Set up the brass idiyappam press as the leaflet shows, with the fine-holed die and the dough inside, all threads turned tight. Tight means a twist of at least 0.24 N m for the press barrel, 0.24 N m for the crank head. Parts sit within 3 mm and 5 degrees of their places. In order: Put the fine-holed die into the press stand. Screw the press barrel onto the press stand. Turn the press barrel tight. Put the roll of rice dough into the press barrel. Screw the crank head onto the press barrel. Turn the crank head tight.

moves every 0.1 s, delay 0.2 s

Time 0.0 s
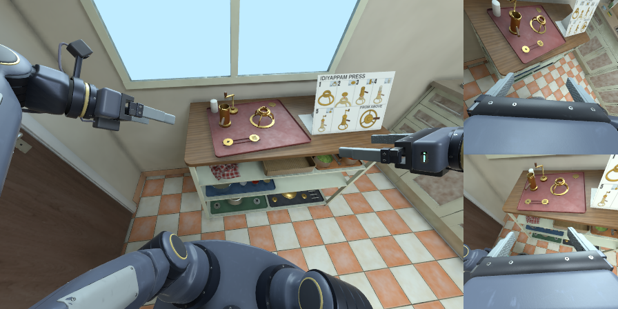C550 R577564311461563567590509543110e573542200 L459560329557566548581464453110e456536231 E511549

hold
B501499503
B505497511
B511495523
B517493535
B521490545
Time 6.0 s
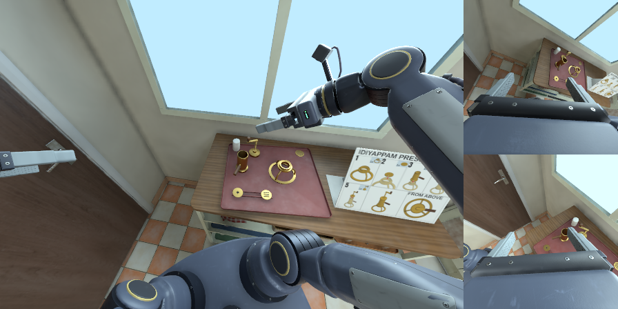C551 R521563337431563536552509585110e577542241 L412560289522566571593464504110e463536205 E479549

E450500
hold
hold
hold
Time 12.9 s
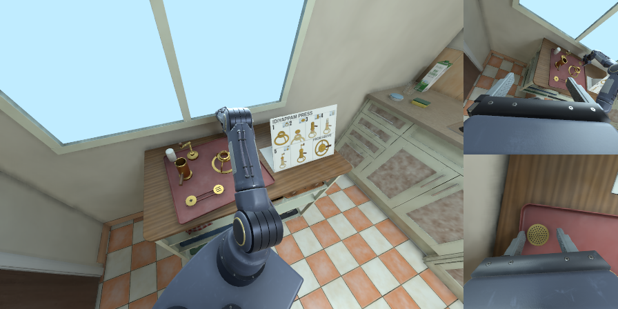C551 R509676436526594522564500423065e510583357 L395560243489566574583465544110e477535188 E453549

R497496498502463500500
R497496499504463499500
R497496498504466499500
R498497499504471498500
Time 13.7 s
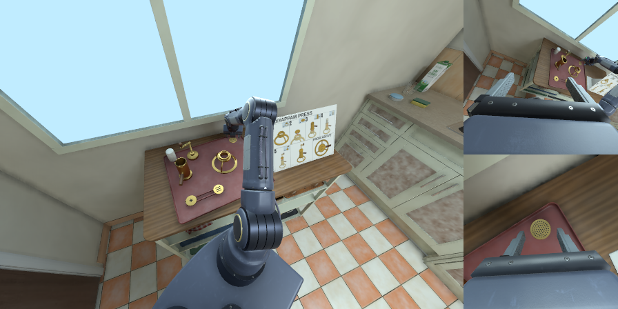C551 R507673436499591542600500501066e528571352 L395560243489566574583464544110e477535189 E453549

hold
hold
hold
R501506502500500501500
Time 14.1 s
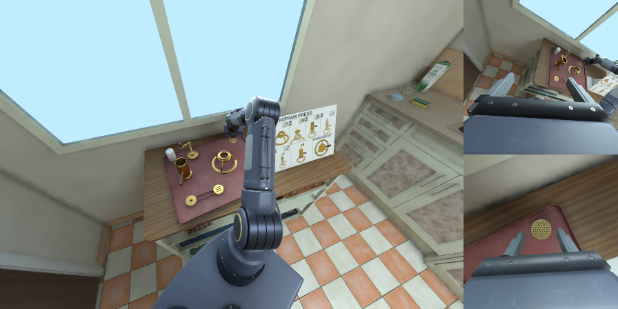C551 R507672436498591542600499506066e529571352 L395560243489566574583464544110e477535189 E453549

R500514505500500502500
R500516506
R500514506
R500509505
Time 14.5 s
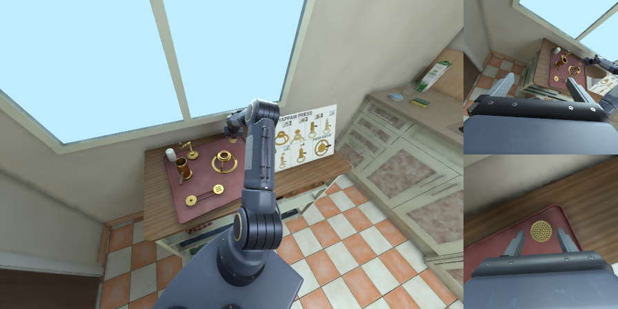C551 R507676437497591542600501506066e529574354 L395560243489566574583464544110e477535189 E453549

R500507503
R500504501
R500502500
R500501500
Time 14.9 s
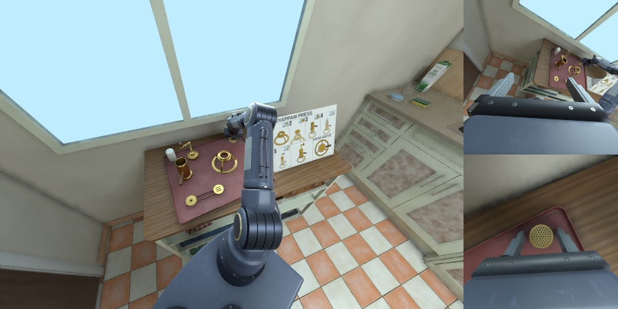C551 R507681440497591542600501506066e529579356 L395560243489566574583464544110e477535189 E453549

hold
hold
R500501500500500500475
hold
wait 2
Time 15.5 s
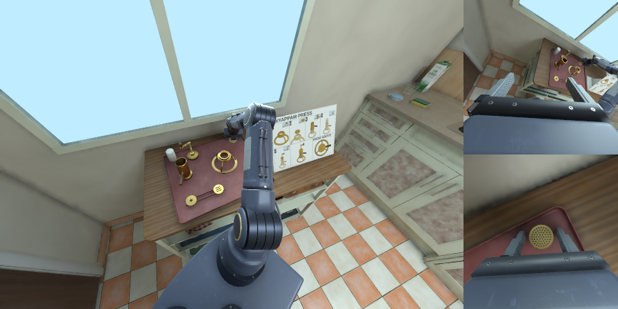C551 R507681440498591542600500506066e528579357 L395560243489566574583464544110e477535189 E453549

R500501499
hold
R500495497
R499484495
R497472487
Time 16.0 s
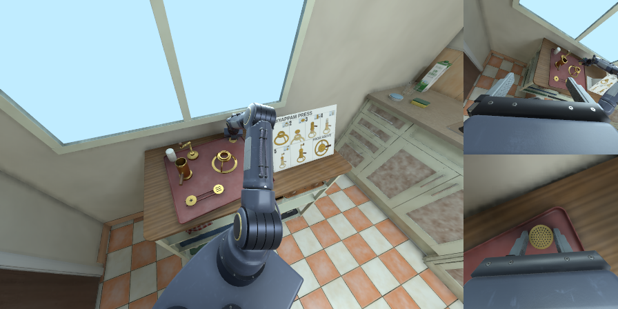C551 R507681440498591542600500506052e528579357 L395560243489566574583464544110e477535189 E453549

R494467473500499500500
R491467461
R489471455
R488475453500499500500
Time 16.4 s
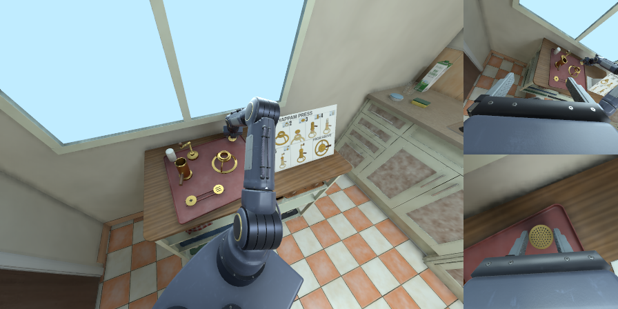C551 R505672434497591542600500506053e529570351 L395560243489566574583465544110e477535188 E453549

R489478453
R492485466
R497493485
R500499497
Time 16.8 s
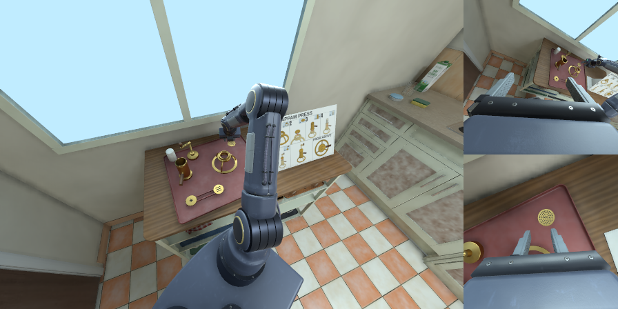C551 R501661415496590543600500508041e528554339 L395560243489566574583464544110e477535189 E453549

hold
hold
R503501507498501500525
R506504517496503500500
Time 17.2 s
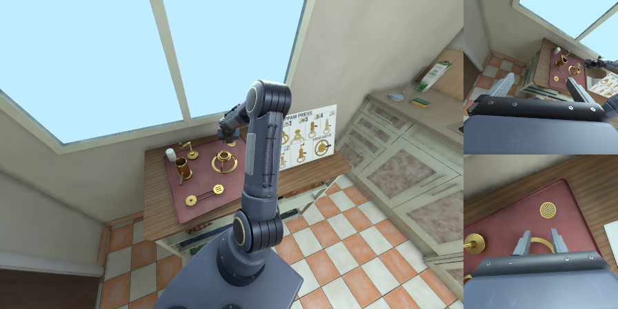C551 R500659412497590542600500508041e527552336 L395560243489566574583464544110e477535189 E453549

R508511525495504500500
R508516527494504500500
R508518524494504500500
R507517518495503500500
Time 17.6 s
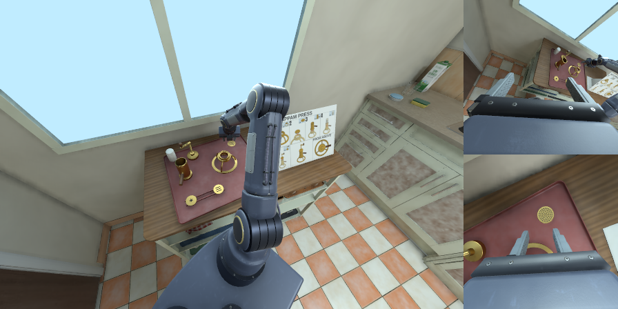C551 R502663420498593537600500503064e529560344 L395560243489566574583464544110e477535189 E453549

R505514512497503500500
R503510507498502500500
R501505503
R500502501
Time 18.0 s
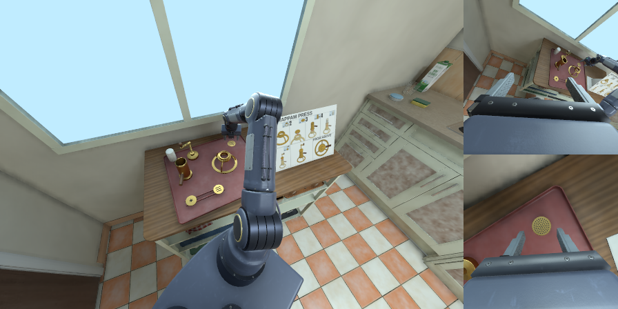C551 R504669427500595531600501499066e528567350 L395560243489566574583464544110e477535188 E453549

R500500500500500499500
R500500499
hold
hold
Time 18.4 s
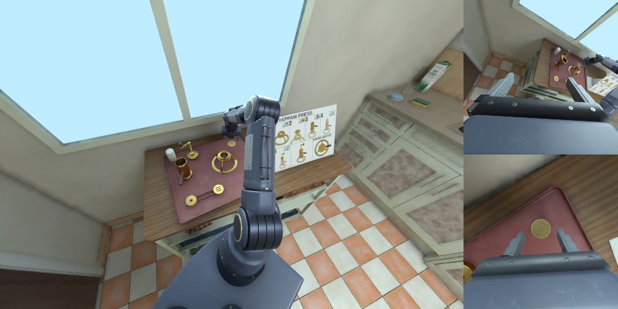C551 R505671428501596529600500498066e528570352 L395560243489566574583464544110e477535189 E453549

hold
hold
R501499499
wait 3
R501506501500501501500
R501514504
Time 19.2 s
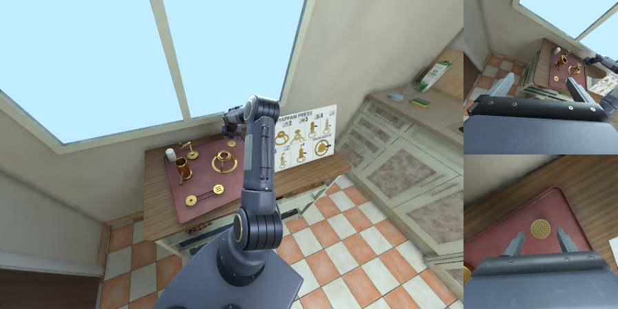C551 R505672428501596529600500498066e528570352 L395560243489566574583464544110e477535189 E453549

R500517505
R500516504
R501512503
R501508502
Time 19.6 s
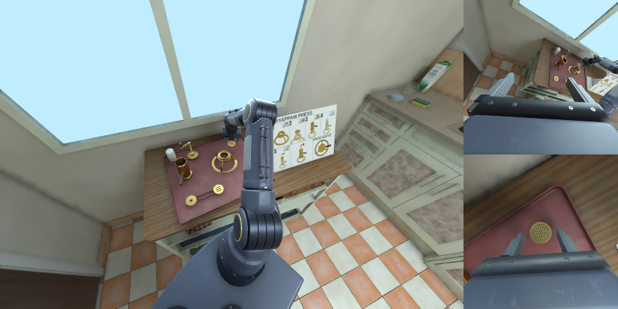C551 R505678430500596529600500497066e527575355 L395560243489566574583464544110e477535189 E453549

R500505501
R500502500
hold
R500500499
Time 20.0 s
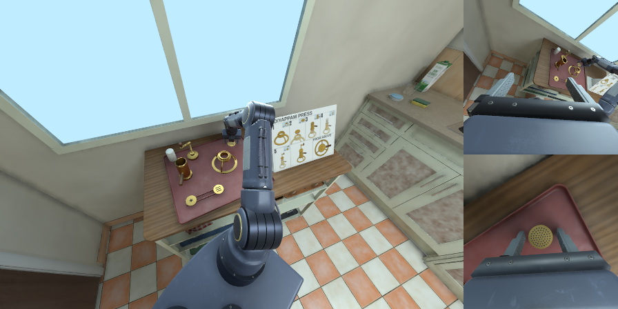C551 R505681431501596529600500497066e527577356 L395560243489566574583464544110e477535189 E453549

hold
hold
R500500499500500500475
hold
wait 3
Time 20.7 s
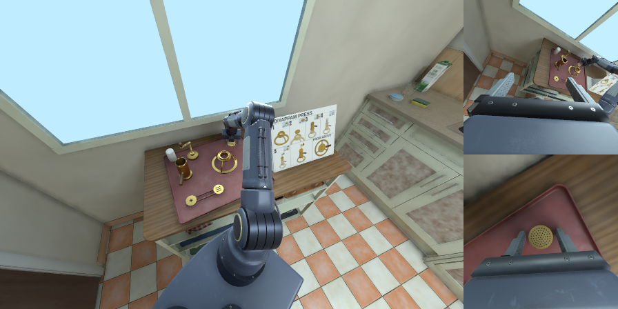C551 R505681431501596529600500497057e527577356 L395560243489566574583464544110e477535189 E453549

hold
R500493497
R499482495
R497469486
R493462473
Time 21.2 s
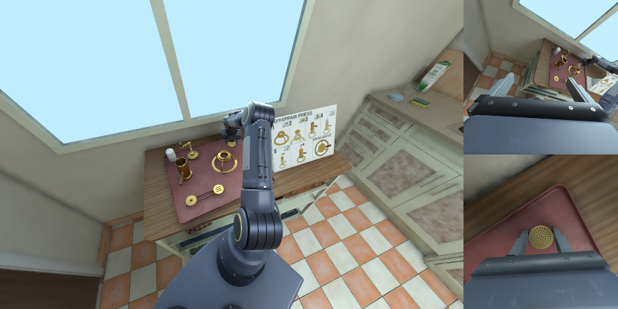C551 R505681431501596529600500497052e527577355 L395560243489566574583464544110e477535189 E453549

R490460462
R489464456
R489469453
R488473452
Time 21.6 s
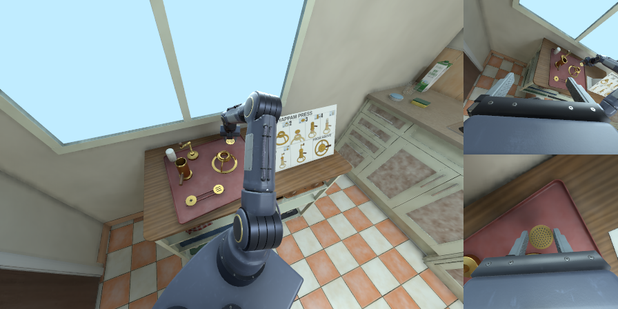C551 R502665419501595530600500497052e528559343 L395560243489566574583465544110e477535189 E453549

R488477453
R489484457
R492492465
R494501475
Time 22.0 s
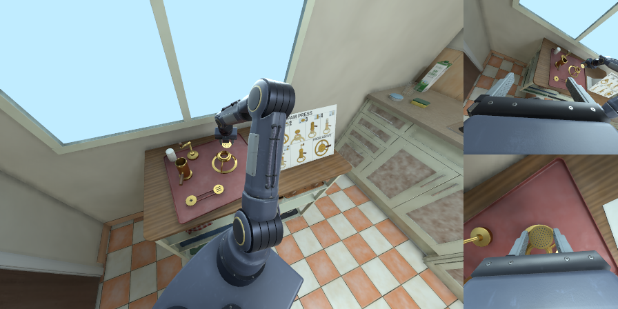C551 R497654400501596530600500497052e529547331 L395560243489566574583464544110e477535189 E453549

R497506487
R499505495
R500503498
R500502499
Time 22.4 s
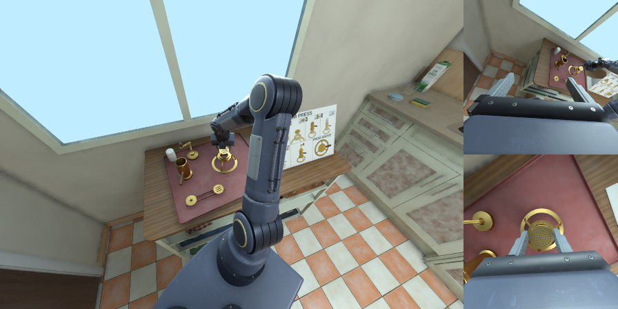C551 R495655391501596529600500497052e529545328 L395560243489566574583464544110e477535189 E453549

hold
hold
hold
R500505499
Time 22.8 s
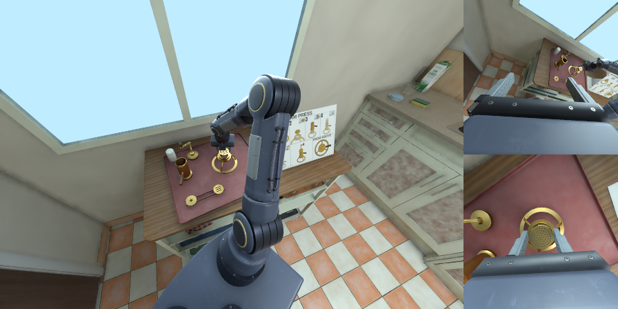C551 R494656391501596529600500497052e528546329 L395560243489566574583464544110e477535189 E453549

R500511499
R500511499
R500507499
R500504499
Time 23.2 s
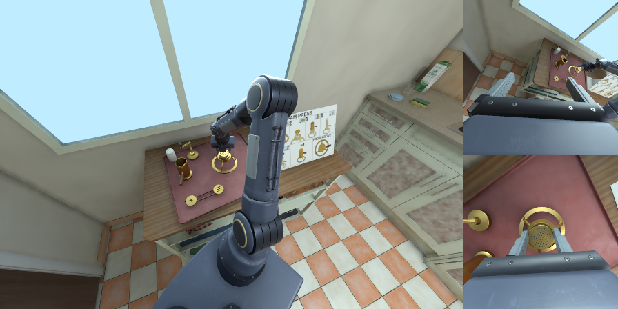C551 R494660391501596529600500497052e527547331 L395560243489566574583464544110e477535189 E453549

R501504499500500500514
hold
hold
hold
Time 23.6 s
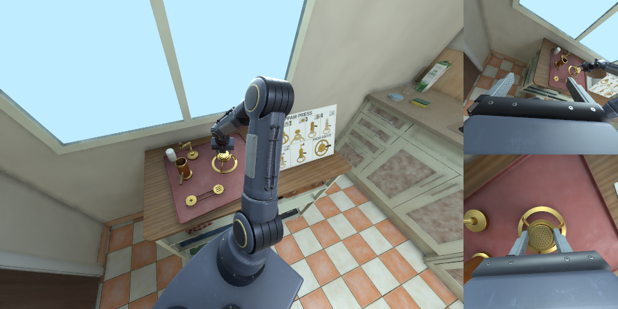C551 R494661391501596529600500497052e526548332 L395560243489566574583464544110e477535189 E453549

hold
hold
R500499499
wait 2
R496490497500499500510
R489480494500497500500
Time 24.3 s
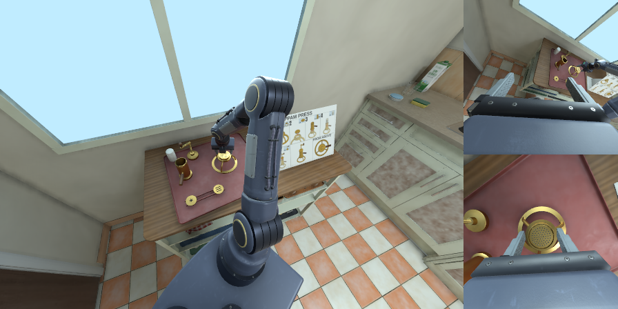C551 R494661391501596529600500497066e526548332 L395560243489566574583464544110e477535189 E453549

R475477489499495499500
R463478484498494498500
R456482481497493498500
R453484479496493498500
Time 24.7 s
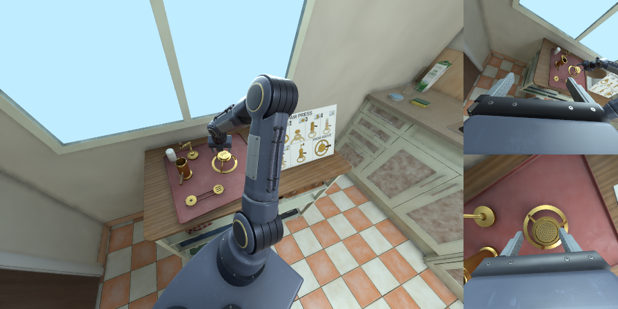C551 R489655389500596529600500501076e526545329 L395560243489566574583465544110e477535189 E453549

R452486478494493498500
R452487478492493499500
R453489478491493499500
R454491479490493499500
